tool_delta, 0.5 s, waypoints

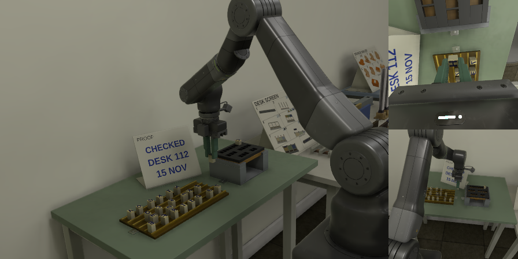R 27 490 1270, 0 100 0, 73 0 -68, 19. Base. Camera 609, -2 30 95, 100 6 0

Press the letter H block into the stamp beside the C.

R646472463499500499481
